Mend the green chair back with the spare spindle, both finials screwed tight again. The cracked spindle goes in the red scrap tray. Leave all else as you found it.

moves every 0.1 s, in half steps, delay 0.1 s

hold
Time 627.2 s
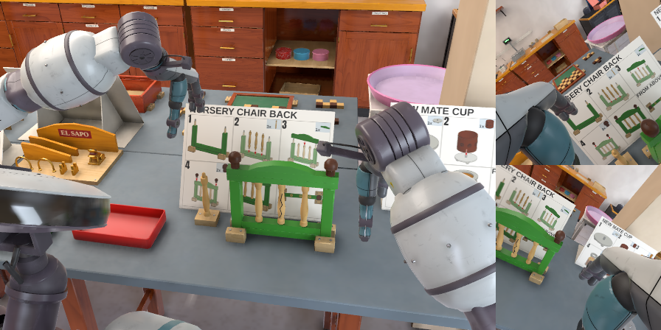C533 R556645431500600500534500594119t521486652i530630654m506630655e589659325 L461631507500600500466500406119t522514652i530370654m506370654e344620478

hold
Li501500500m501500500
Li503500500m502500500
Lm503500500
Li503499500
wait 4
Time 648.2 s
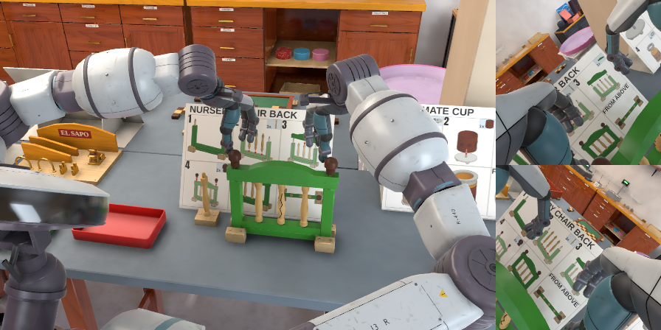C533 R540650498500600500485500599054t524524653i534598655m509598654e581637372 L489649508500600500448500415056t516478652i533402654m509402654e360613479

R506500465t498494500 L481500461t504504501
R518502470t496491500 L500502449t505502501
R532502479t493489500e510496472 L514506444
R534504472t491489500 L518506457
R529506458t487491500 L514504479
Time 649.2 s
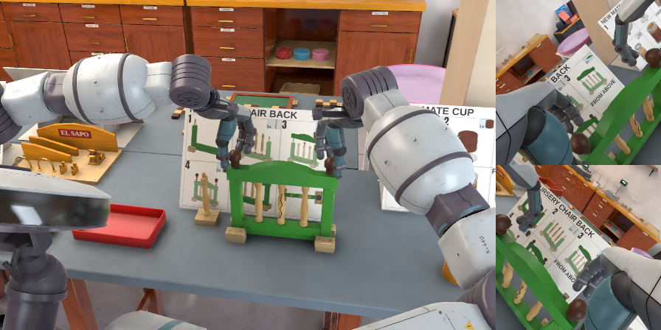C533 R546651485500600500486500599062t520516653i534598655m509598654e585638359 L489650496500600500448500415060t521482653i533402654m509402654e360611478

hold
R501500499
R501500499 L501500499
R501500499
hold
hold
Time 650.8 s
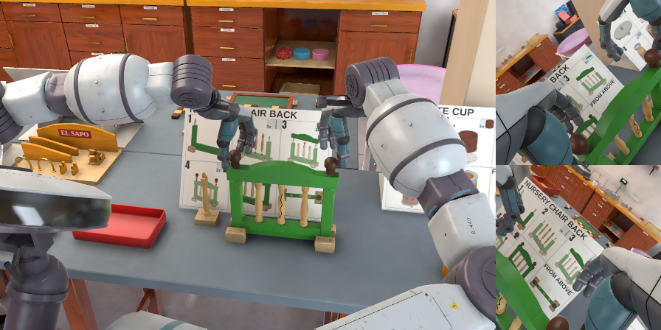C533 R550650496500600500485500599059t517519653i534598655m509598654e582637369 L490650496500600500448500415060t521482653i533402654m509402654e360611478

R496502445t504508500
R469502431t503499501
R470504452t504494501
R485502484t503493501
Rt501495500
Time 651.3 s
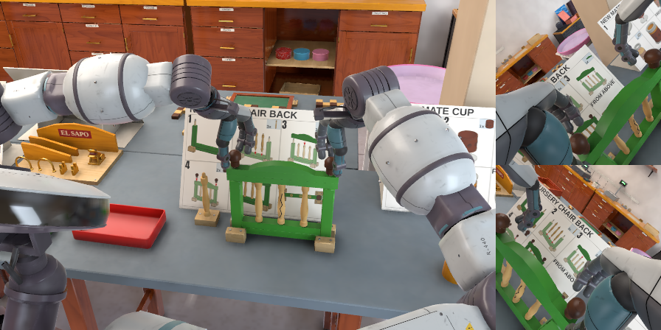C533 R546651484500600501486499599057t521521653i534598655m509598654e585639359 L490650495500600500448500415060t521482653i533402654m509402654e360611478

Rt500497500
hold
hold
hold
R499500499
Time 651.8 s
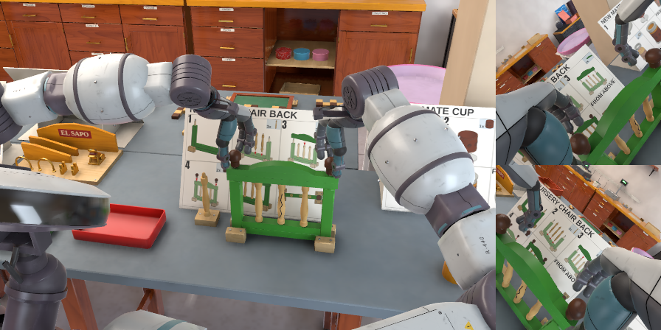C533 R546651485500600500486500599060t522518653i534598655m509598654e585639359 L490650496500600500448500415060t521482653i533402654m509402654e360611478

hold
hold
hold
R500500500500522500500t500504500i500496500m500497500 L500500500500526500500t500496500i500503500m500503500
R500502500500546500500t500507500i500492500m500493500e500484497 L500502500500556500500t500492500i500507500m500507500e466532504
R496502501500560500500t500511500i500489500m500490500 L497504503499574499500t500489500i500510500m500510500
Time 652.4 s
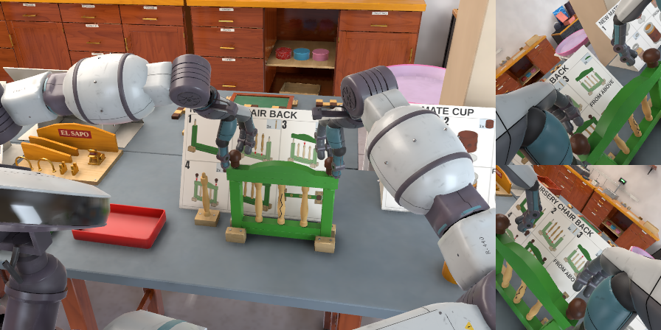C533 R546651484500600500496500600057t522519653i534596655m509597654e585637359 L490650495499600501437500422057t521481654i533403654m509403654e357614479

R496500501500566500500t500504500i500494500m500495500 L497500503499582499500t500498500i500501500m500501500e470548508
R499500501500568500500t500504500i499496500m500495500 L499500501499586499500t500501500i501500500m501500500
R501498501499570499500t500499500m501500500 L500500503499586499500t500499500i500502500m500502500
R500502500499570499500t500505499i499495499m500497499 L501502501499586499500t500495500i500505500m500505500e529574514
R497500503499578499500t500501500i500499500m500498500e479480557 L500500503497580500500m500505500
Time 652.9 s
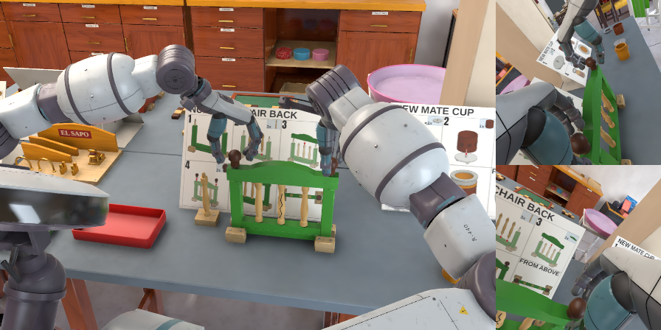C533 R546651484499600500554501584041t522526653i533587655m509589654e583633366 L490650496500600501401500486045t521475654i534409655m509410654e356628481

R497502503499584499500t500504499i500498499e471466567 L500502503497572500500t501493498i500503499m500503499
R497496503497578497500t501511498i500495499m500495499e469446561 L500498500499548499500t500499500i500501500m500501500e534526505
R497496500497564497500t500501500i500501500m500500501e471438545 Le515516502
R499496499499538496500 Li500500501
R499498499500516497500t499494502m500502501 Lt500501500
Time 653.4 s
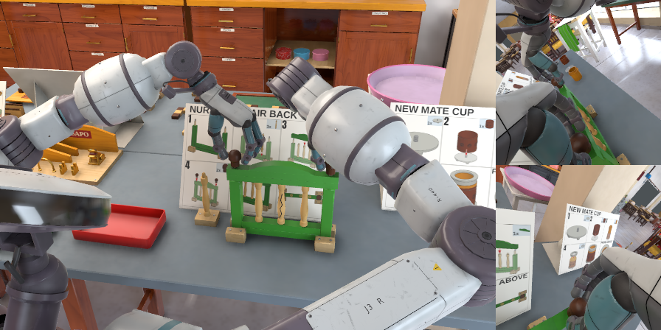C533 R546651485499600500594501534031t522533652i533584654m509585654e576623379 L490650496501600500404501528037t521470653i534413654m509413654e363635483

Rt499497501e497492503
R503502500t500499500
hold
hold
L500500500
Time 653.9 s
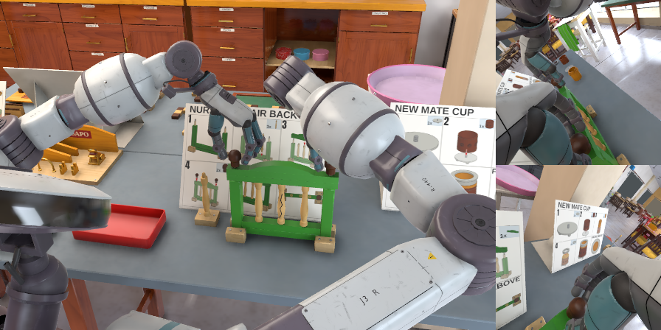C533 R546651485500600501595500531037t521529653i533586655m509586655e576622379 L490650496500600500404500528037t521471653i534413655m509413654e363635483

R499500501
L499500501
R500500503
L499500501
hold
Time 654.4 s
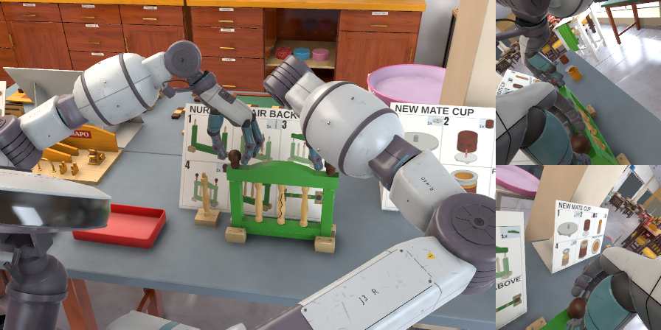C533 R546651485500600501595500531037t521529653i533586655m509586655e576622379 L489650496501600500404501528037t521471653i534413655m509413654e363635483

hold
R500500500499498501500t500503500i500497500m500497500e499490499 Lt500497500i500504500m500503500
Rt500506500i500494500m500493500e499484496 L500500500500498500500t500494500i500507500m500506500
Rt500509500i500491500m500490500 Lt500491500i500510500m500509500
R499502499t500510500i500495500m500494500e497482497 L500500500500502500500t500490500i500506500m500510500
Rt500499500m500500499e499480493 L500500500500502500500t499500500i500502500m500505500
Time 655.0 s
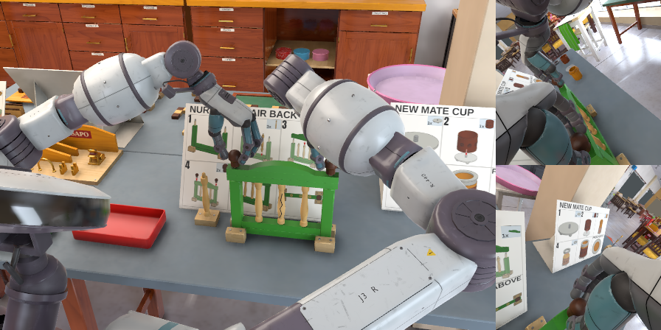C533 R546651485500600500595500532025t521535654i533580655m509581656e576619378 L490650496501600500404501528024t521465654i534420655m509420655e363635483

Rt500505498i500498499m500495497e497478494 Lt500497499i499504499m500501499
R500500500t501511496i499494498m500491496 L499500501t501489496i499507497m500503497
R500496500500496500500t502518495i499492497m499489496e500486492 L499498501500496500500t502482495i499510497m499507497
R499494499501476499500e508490476 L500494500500476500500t502482495i499510497m499508497
R499492499501452499500i499493498m499490497 L499492499501450501500t501482495i498511497m499508497
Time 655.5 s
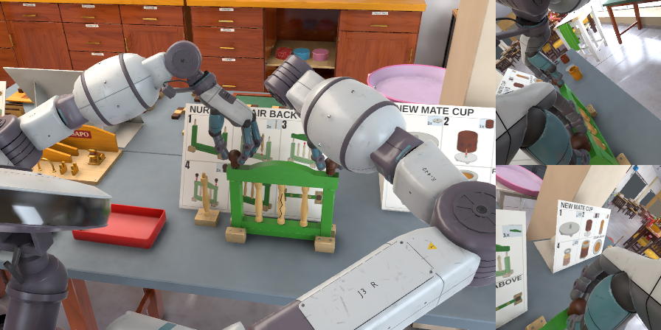C533 R546651485500600500592500538023t522536653i534578654m508580654e576615375 L490650496500600500402500522022t522464653i534421655m509421654e361634482

R499490499500432500500 L499492499501430501500
R501490499501420501500 L499492499500420500500m500508497
R500490500501414501500t500517495m500490496 L499490499501414499500t502482495
R500490497501414501500 L499490499501414499500
R501490499503412503500 L499490499501414499500
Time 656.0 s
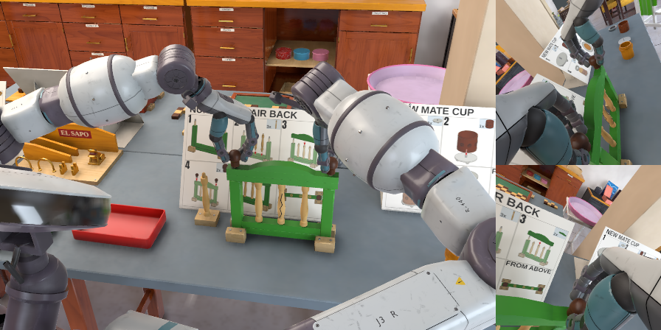C533 R546651485501600498545501589022t523536653i533578654m508579655e583622361 L489650496499600499412499452022t521464653i534421655m509422654e355624481

R500490500503412503500e515528462 L500490500501412499500
R500490500503412503500e508520476 L501490499503410500500
R501490501503412503500e504520496 L501490499501412501500
R501492501501412501500e499522514 L501490499501414501500
R501500501500412503500e494524532 L501490499501414501500
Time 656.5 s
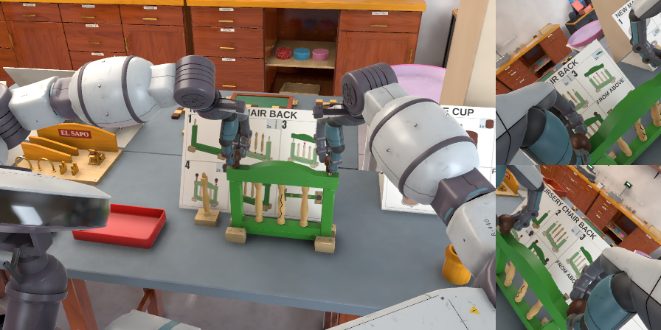C533 R546650485501600500467500594022t523536653i533577654m508579655e585628357 L490650496501600499474499404022t521464653i534422655m509422654e367613479

R501500501500412503500 L501492499500412503500e586434479
R500500503499408501500 L503492500500408503500e591404463
R500498503499404501500t498517495 L503492500501404504500e599394451
R498500504499412501500 L500490500501412504500e589420455
R498502504499428501500e468494572 L501490501500428503500e574452465
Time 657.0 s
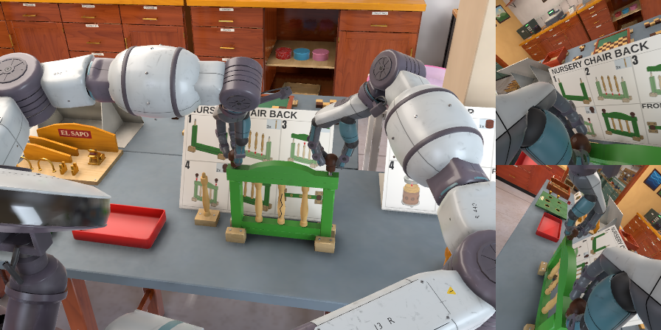C533 R546649485500600501411500546022t522536653i533577654m509580655e581631370 L490650496501600500547500411022t521464653i534422655m509422654e384597473

R497500500497454500500 L500490500499454501500e546472477
hold
hold
R500502500
hold
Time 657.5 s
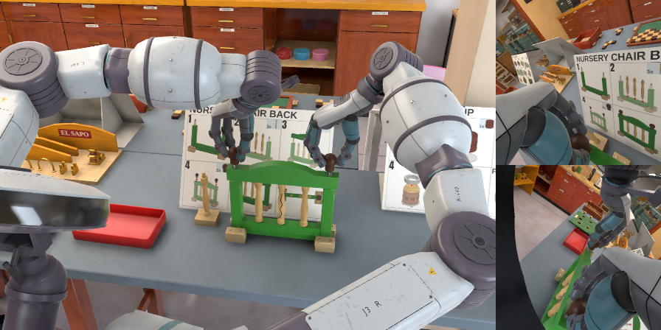C533 R546649485500600500402500521022t521536653i533577654m509580655e577631380 L490648496500600500569500427022t521464653i534422655m509422654e394590468

hold
hold
L501502501
hold
R501500501500498500500 L501502499
hold
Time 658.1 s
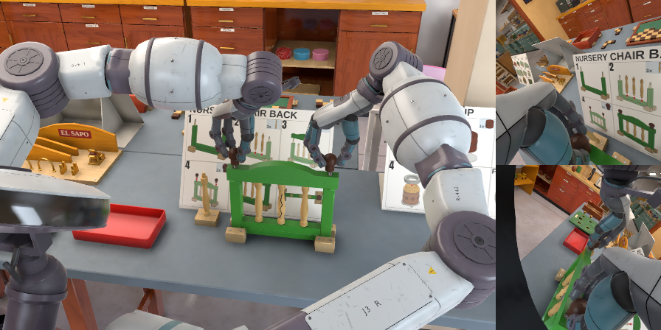C533 R546649485500600500402500520022t521536653i533577654m509580655e577630380 L490649496500600500569500427022t521464653i534422655m509422654e395590468

R500502500500500500500 L500500500
R500494500500504500500 L500492500500504500500
R500472500500514500500 L500470500500516500500
R510454496500526500500 L489452494500530500500
R543454488500540500500e516476455 L454456477501544499500e414470500
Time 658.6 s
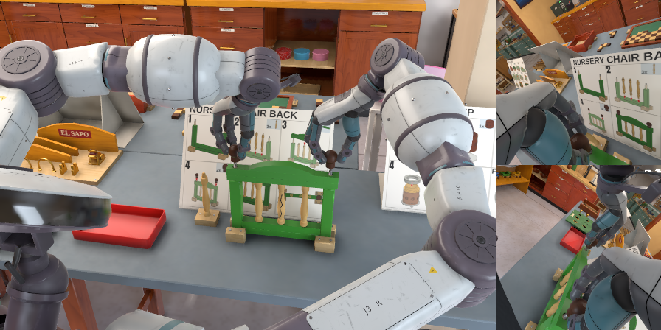C533 R547645485500600500405500530022t521536653i533577654m509580655e577629378 L489644496500600500560500420022t521464653i534422655m509422654e391588468

R575474481500552500500e526484433 L424472461501558499500e371480506
R586504479501566499500e534502415 L409498453500570500500e345502511
R582538483501572499500e536518405 L413526455499574499500e342526511
R564572488501568501500e531528410 L431562465497576500500e356554514
R541594492501560501500e524534419 L452590476497572500500e382572515
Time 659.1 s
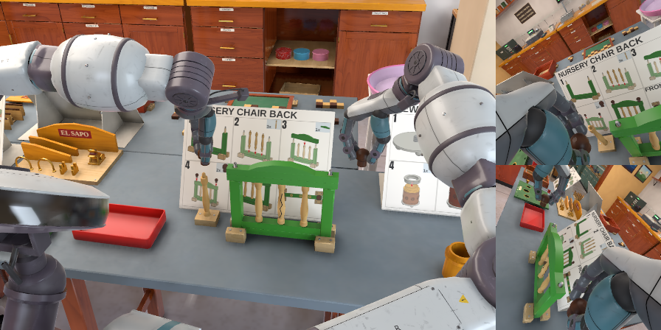C533 R566649481500600499436500577022t521536653i533577654m509580655e585629358 L469646485500600501502501400022t521464653i534422655m509422654e355590470

R521606497501550499500e519534432 L472606487497562500500e410578517
R509610498501542499500e513532445 L486610494499552499500e436576515
R501610499503534500500e511530458 L494612497499544499500e452576516
R500610500503524500500e507530469 L497614500499534499500e468574515
R500610500500512500500e504532480 L499616501497518500500e485568516
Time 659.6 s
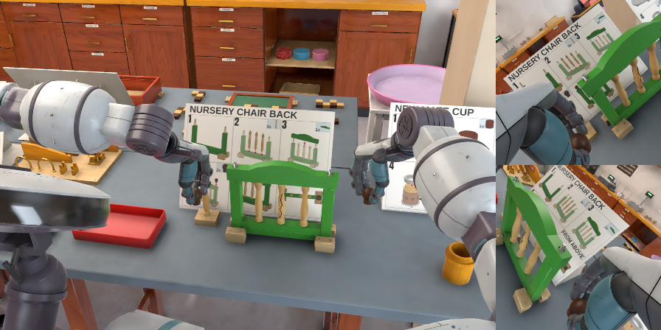C533 R569676480500600500467500594022t521536653i533577654m509580655e588638346 L465674483499600501458501409022t521464653i534422655m509422654e339609474

R500608500500504500500e502532487 L501614501e501560516
R501604499e502530490 L501608501499500499500e506556516
R501590499e500526494 L500596500e506552513
R499568499 L499572499e505542509
R497546500 L499550499e505530506
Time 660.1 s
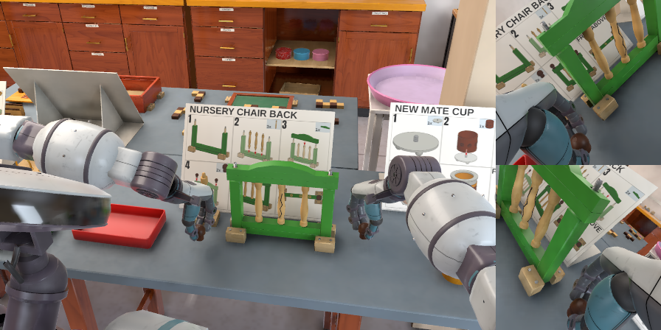C533 R569701480500600499469501595022t521536653i533577654m509580655e588645344 L465700483500600500455500411022t521464653i534422655m509422654e340623478

R500528500 L499532499e503514503
R500518500 L500518500e501506501
Le503502500
L500506500
hold
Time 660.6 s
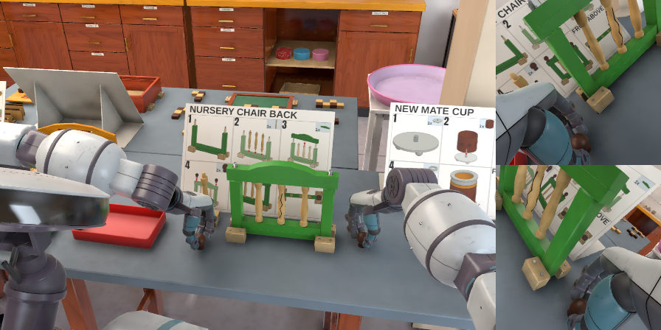C533 R569705480500600500469500595022t521536653i533577654m509580655e588646344 L465704483500600500455500411022t521464653i534422655m509422654e341625478

hold
L501500501500500500500
Lt503481494m500506498
hold
L500502500
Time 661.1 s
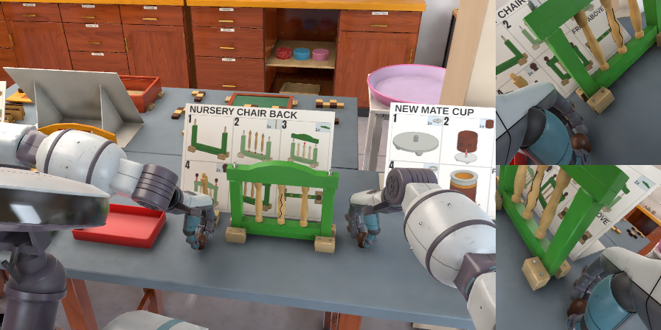C533 R569705480500600500469500595022t521536653i533577654m509580655e588646344 L465704483500600500455500411022t521464653i534422655m509422654e341625478

hold
Rt500510497i499497499m500494498 Lt502489498i499506499m500504499
R500502500500502500500t500501500i500499500m500499500 L500504500500502500500t500499500i500501500m500501500
Rt500499500i500501500m500501500 L499506499t500501500i500499500m500499500
R500502500500500500500 L499506499499500501500
Rt500500499i500502500m500501500 Lt500501500i500499500m500499500
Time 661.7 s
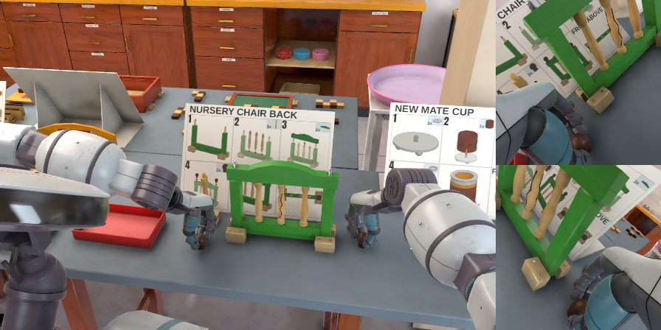C533 R569705480500600500469500595025t521534653i534578654m509581655e588646344 L465704483500600500455500411025t521466653i534420655m509421654e340625478

Rt500499500m500501500 L501502501500500500500i500499500m500499500
Rt500496500i500505500m500505500 Lt500504500i500495500m500495500
Rt500491500i500509500m500509499 Lt500508500i500491500m500491500
R500488500t500489500i500512500m500511499 L500494500500498500500t500511500i500489500m500489500
R500464500t500492500 L500484500i500491500m500491500
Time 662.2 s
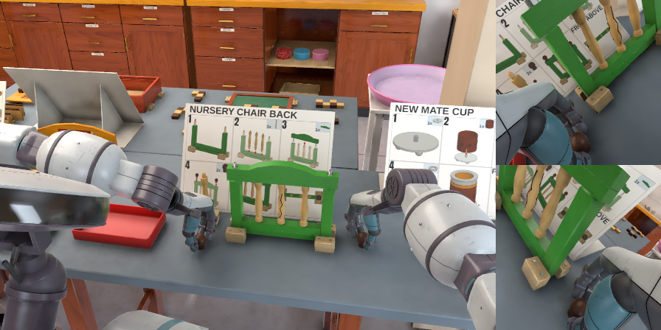C533 R569705480500600500469500595038t521528653i534585654m509588654e588646344 L465705483500600500455500411037t521471653i534414655m509414654e341625478

R500434500i500506500m500503500 L500470500t500504500
R500410500500504500500 L499458499e496472496
R500396500500508500500e500464500 L500448500
R500390500500512500500e498460504 L500440500
R499390499500514500500e498464507 L500436500
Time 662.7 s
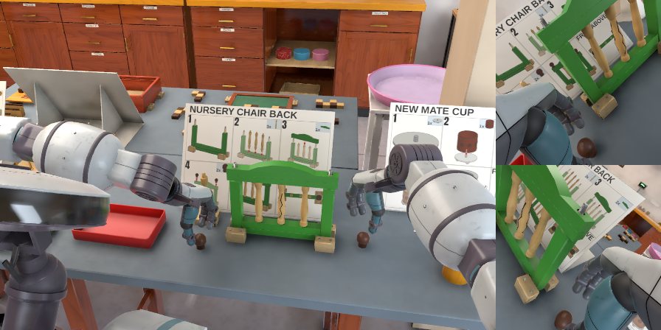C533 R569684480500600500473500596050t521523653i534593654m509593654e588639344 L465695483500600500456500410050t521477653i534407655m509407654e340618477

R499390499500516500500e498464504 L500434500500498500500
R497392500500518500500e496464514 L499438499
R490388504500520500500e495462518 L499432501500496500500
R469402507500522500500e492460524 L497434500500496500500e499478493
R438422513499522499500e490462531 L497436497500496500500e499468490
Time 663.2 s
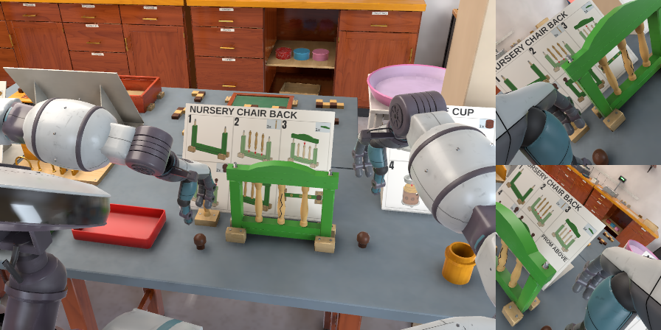C533 R568655480500600501489499599051t521523653i534593654m509593654e587629347 L465677483500600500458500409050t521477653i534407655m509407654e338611474

R414446518499520499500e488466540 L497436500500496500500e499460487
R398468522500518500500e486470545 L497434500500496500500
R394488523500518500500e485476549 L497436500499496501500
R393498524500516500500e483480553 L499436499
R394506523500516500500e479478560 L499440499500496500500
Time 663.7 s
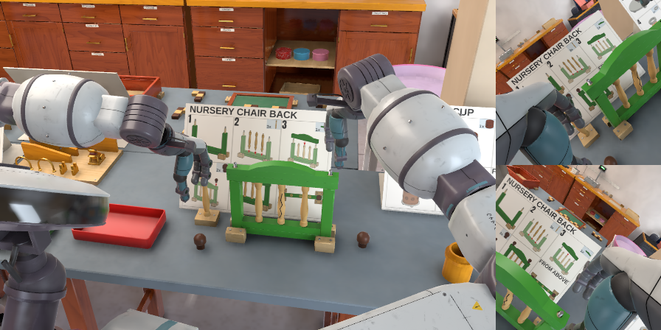C533 R543645485500600500507500600051t521523653i534593654m509593654e584622359 L464660482500600500461500408050t521477653i534407655m509407654e338601471

R394506523500516500500e477478561 L499446499e503486494
R404506519500514500500e476480560 L499456499500498500500e503500500
R423506516500510500500e478484550 L499466501499498501500e504508504
R450504513500506500500 L501476501e505510506
R477502505 L501490499
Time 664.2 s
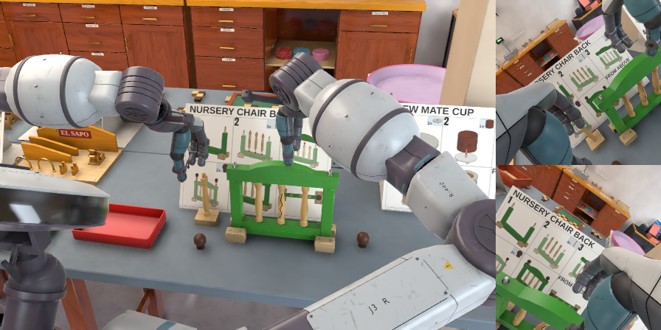C533 R519646491500600500520500598051t521522653i534593654m509593654e578617372 L464648482500600500463500407050t521477653i534407655m509407654e338601471

hold
hold
hold
hold
hold
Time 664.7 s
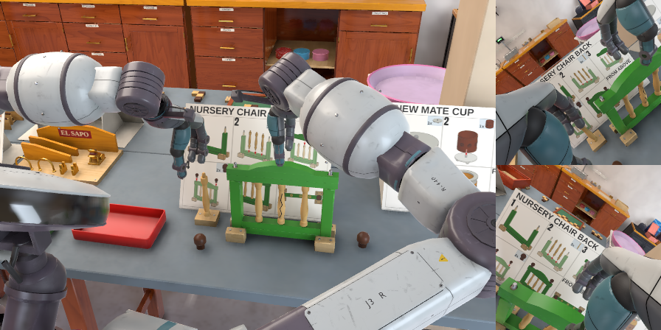C533 R518646491500600500520500598051t521522653i534593654m509593654e578617373 L464647482500600500463500407050t521477653i534407655m509407654e338601471

R500502503 L499500501
hold
hold
hold
R501522499t500504500i500498500m500497500
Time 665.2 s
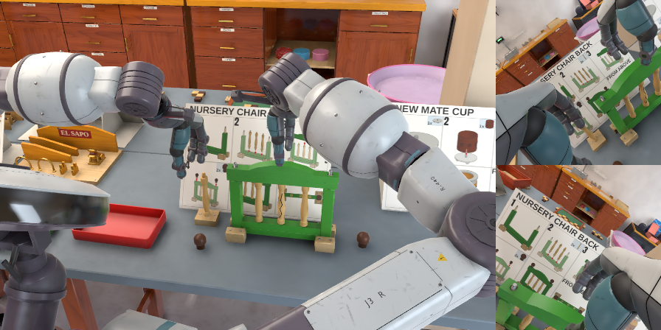C533 R518647491500600500520500598051t521522653i534593654m509593654e578617373 L464647482500600499463500407050t521477653i534407655m509407654e338601471

R501546499t500508500i500494500m500494500
R503556500t500511500i500491500m500491500 L501500501
R501550501t500511500i500489500m500489500
R500532500t500510500i500490500m500489500
Rt500509500i500490500m500489500
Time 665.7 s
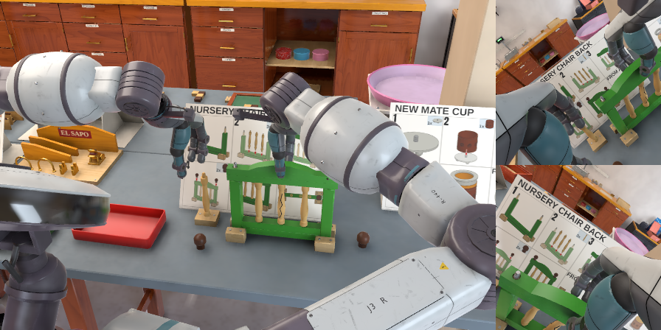C533 R518658491500600500520500598026t521535653i534581654m509581654e579623372 L464647482500600499463499407050t521477653i534407655m509407654e338601471

Rt500499500i500502500m500501500
Rt501505497i499501499m500500498
Rt502514495i499497498m500496496 Lt500496500i499504500m500502500
R500500500500502500500t502520493i499492497m500492496 Li499503500m500501500
R500498500t502518495 Lt501491499i499505499m500504499
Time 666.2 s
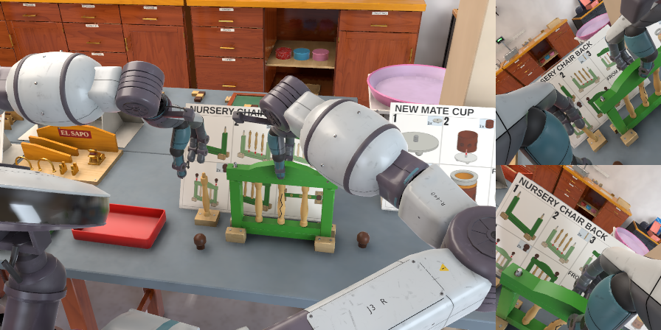C533 R518658491500600500520500598020t522538652i533578653m509578653e579623372 L464647482500600500463500407046t521475653i533409655m509408654e338601471

R501486501t502519495i499493499m499491498e497486500 Lt500499500i500501500m500502500
R500472503500498500500t502518495i499493499 Lt500495499i500503499m500502499
R499452501m499491497 Lt500502500i501500500m500501500
R500438500t502519494 Lt500502500
R500428500t502520494i499490497m500489496
